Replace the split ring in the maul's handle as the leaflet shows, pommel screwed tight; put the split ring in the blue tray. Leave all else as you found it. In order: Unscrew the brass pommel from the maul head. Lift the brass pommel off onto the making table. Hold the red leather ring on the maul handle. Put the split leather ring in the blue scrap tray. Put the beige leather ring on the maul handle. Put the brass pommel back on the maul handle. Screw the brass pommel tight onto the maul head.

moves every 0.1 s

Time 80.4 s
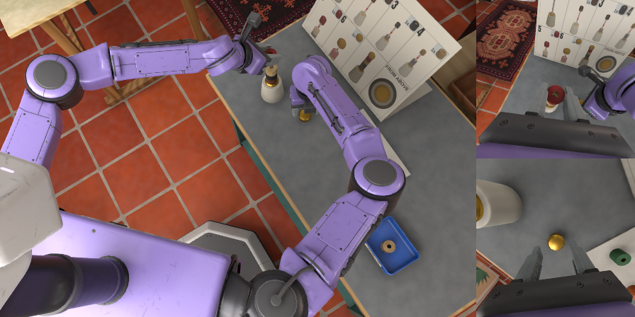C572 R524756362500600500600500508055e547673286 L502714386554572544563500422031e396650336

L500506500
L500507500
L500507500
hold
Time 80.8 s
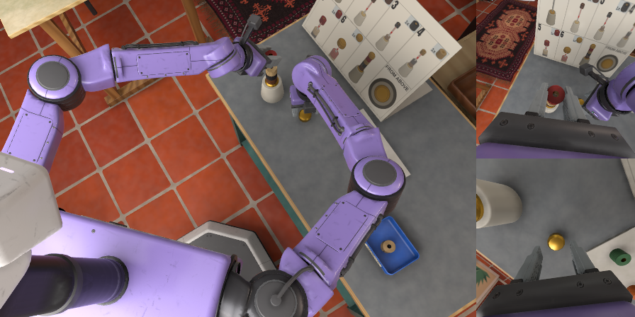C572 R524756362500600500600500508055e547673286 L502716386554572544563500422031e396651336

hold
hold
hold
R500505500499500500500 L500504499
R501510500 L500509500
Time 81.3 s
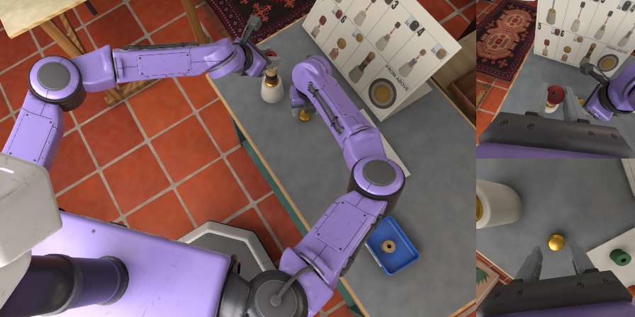C572 R524756362500600500600500508055e546673286 L502717386554572544563500422031e396651336

R501518500 L500516500
R500523500 L500519500
R500523500 L500518500
R500519500 L500514499
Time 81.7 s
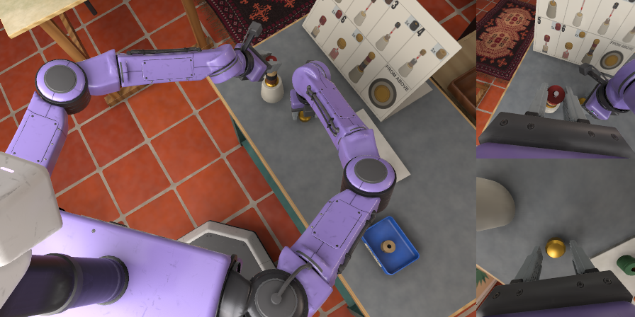C572 R524763362500600499600500508055e544676287 L502722386554572544563500422031e397655336

hold
R500505500
hold
R500500500500500500460 L500500500500500500523
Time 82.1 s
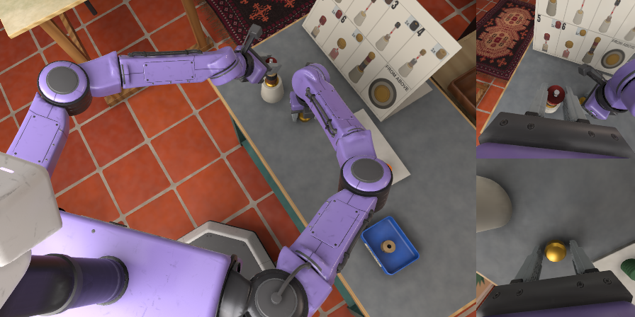C572 R524766362500600499600500508055e543677288 L502724386554572544563500422031e397656336

R500500500500500500460
R500500500500500500460
R500500500500500500490
R500500500500500500490
R500500500500500500490
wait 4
L498495498
L495490496
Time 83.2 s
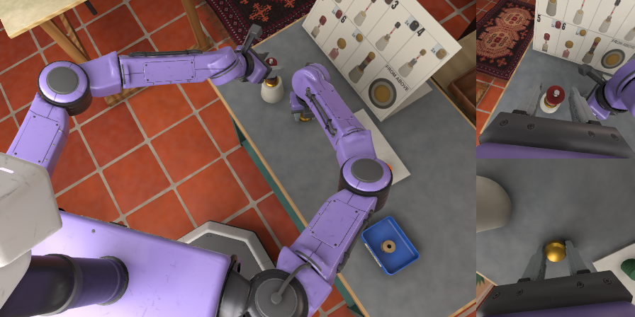C572 R524766362500600499600500508039e543677288 L502724385554572544563500422054e397656336

L491480493
L487473490500500500507
L486471489501501499500
R500499500 L485477489501502498515
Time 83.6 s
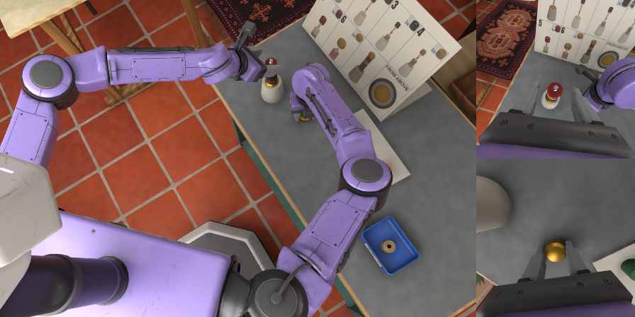C572 R524766362500600499600500508039e543677288 L498716383554572544563500422061e392650337

R500494500 L487495492502505497500
R499487500500499500500 L489514495503507495514
R498473502500498500500e507490499 L490535497505510492500
R494461505500496500500e507485500 L490548499507512489506
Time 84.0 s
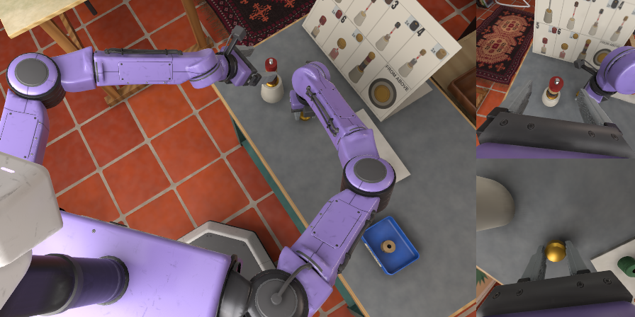C572 R524763362500600500600500509039e544675287 L494717381559568543559500419088e384652338

R486449511499491500500e501482505 L487557499507515488500
R478443517498487500500 L485560498507516487500
R471439522498483501500 L484557497507516488500
R468438524498481501500 L484550496506514489500
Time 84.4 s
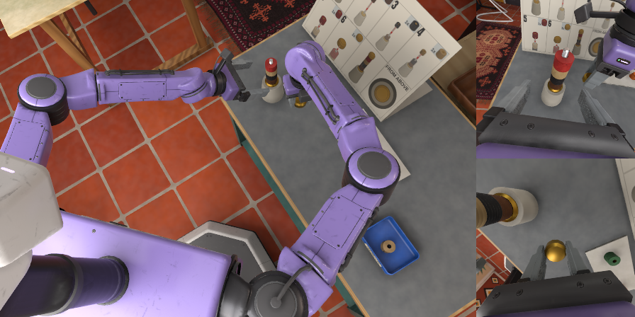C572 R520747366500600499598501519039e543669290 L491735380574556536544499410094e376671336

R468437524499480500500 L488537497504510492500
R469439523500480500500e475478519 L491524498503506495500
R472444521501482500500 L496512499502503497500
R475451518502485500500
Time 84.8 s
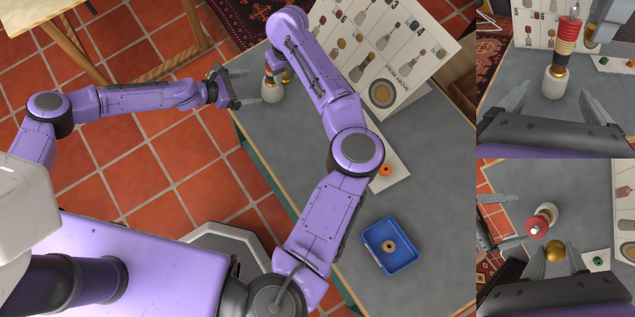C572 R508725375500600498590501543039e535661297 L486747380583547530533500406094e374681333

R481463514502489500500
R487475509501493500500
R494487505501496500500
hold
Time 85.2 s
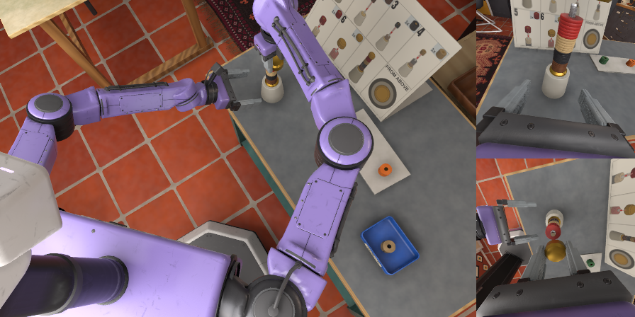C572 R503715379500600499586501552039e530656300 L486748380583547530533501406094e373682333

hold
hold
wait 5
L503502501
L508504502
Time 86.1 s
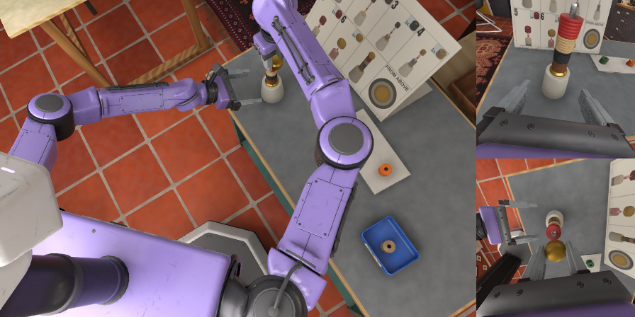C572 R503714379500600500585500553039e530656300 L487748380583547530533501406094e374682333

L515508504499501500500
L521512507
L525514509
L526515509
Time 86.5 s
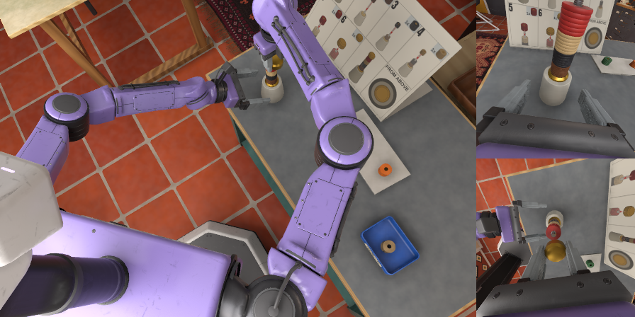C572 R503714379500600500585500553039e530656300 L494752382584547528532500405094e383683333

L525514509
L524513509
L520511507
L515508505
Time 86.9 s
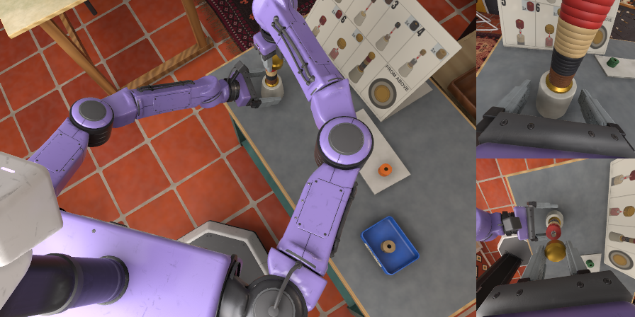C572 R503714379500600500585500553039e530656300 L502756385584547528532499405094e396684330

L508504503
hold
hold
L500500500500499500460
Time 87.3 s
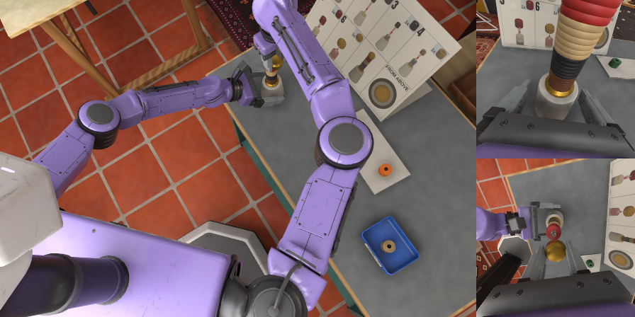C572 R503714379500600500585500553039e530656300 L503757385584547528532500405094e400685328

L500500500500499500460
L500500500500500500460
L500500500500500500460
L500500500500500500490
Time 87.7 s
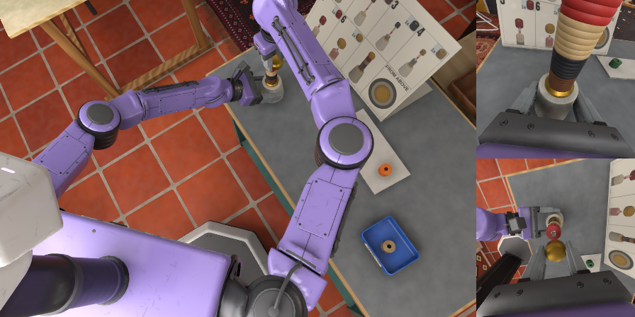C572 R503714379500600500585500553039e530656300 L503757385583547529533500406067e400685328

L500500500500500500490
L500500500500500500490
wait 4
R497500505
R494500510
R491501514
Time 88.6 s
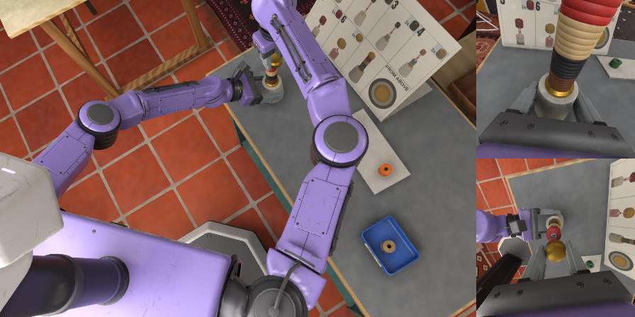C572 R502715381500600499585501553039e528656301 L503757385583547529533500406067e400685328

R490501514
R492503509
R496504505
R499506501
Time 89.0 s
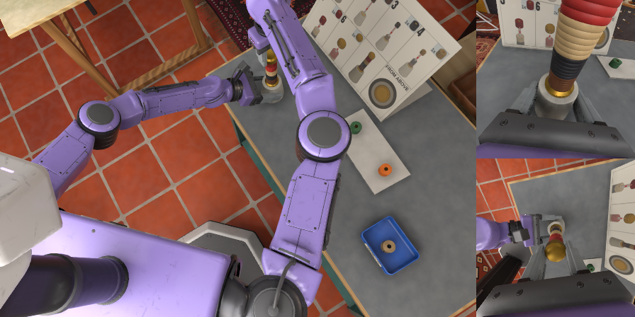C572 R500716384500600500585500553039e522657303 L503757385583547529533500406067e400685328

R500507500
R500508500
R500508500
R500506500
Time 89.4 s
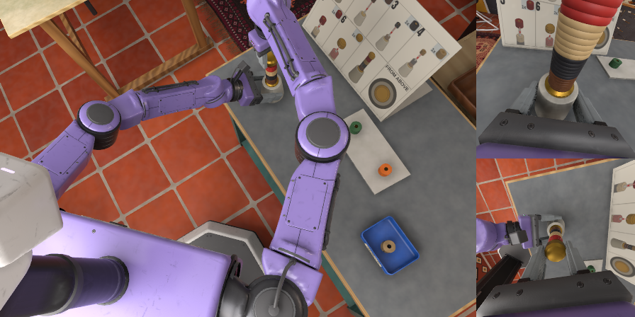C572 R500719384500600500585500553039e522658303 L503757385583547529533500406067e400685328

hold
hold
R500501500500517500500
R500501500500536500500e500501500
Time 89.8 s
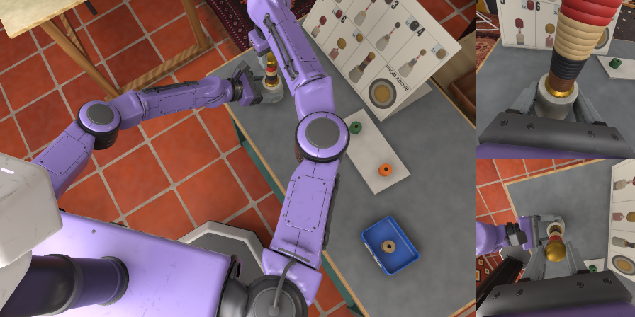C572 R500719384500600500589500545039e521658303 L503757385583547529533500406067e400685328

R500501500500554500500
R499501500500562500500
R500501500499566500500
R499501500499567500500
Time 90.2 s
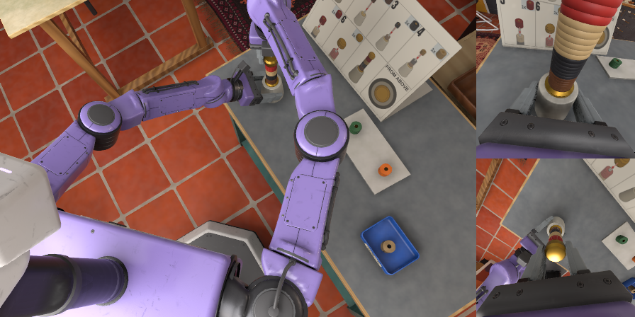C572 R500719384500600500597500477039e521657303 L503757385583547529533500406067e401685328

R500501500499567500500e498496501
R500501500500567500500
R500501500500568500500
R500501500499568500500
